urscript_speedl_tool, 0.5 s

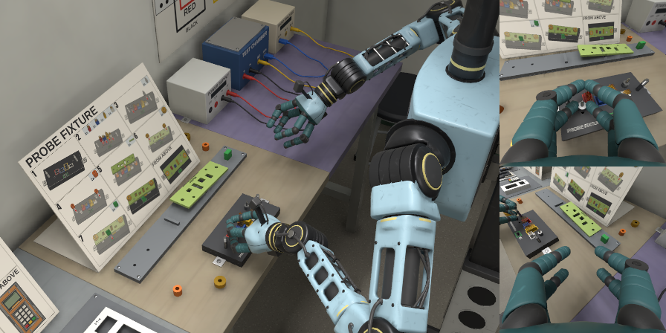R 72 967 1200, -76 57 -29, -36 0 93, 33, tips 19 -25 131, 19 24 131, -19 29 129, -19 -30 129. L -33 1013 919, -63 49 60, 69 0 73, 0, tips 19 9 131, 19 -4 131, -19 -13 132, -19 12 132. Base. Camera 1080, 0 67 74, 100 0 0

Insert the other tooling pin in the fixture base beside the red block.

speedl(in_tool([0.000, 0.000, 0.000, 0.00, 0.00, 0.00]), a=5) # right
rq_move(181) # right
set_thumb([0.000, 0.000, 0.000]) # right
set_index([0.000, 0.000, 0.000]) # right
set_middle([0.000, 0.000, 0.000]) # right
set_ring([0.000, 0.000, 0.000]) # right
speedl(in_tool([-0.004, 0.001, 0.002, 0.00, 0.00, 0.00]), a=5) # left
rq_move(255) # left
set_thumb([0.000, 0.002, 0.001]) # left
set_index([0.000, -0.003, 0.000]) # left
set_middle([0.000, 0.000, 0.000]) # left
set_ring([0.000, 0.000, 0.000]) # left
set_base([0.000, 0.000, 0.000])
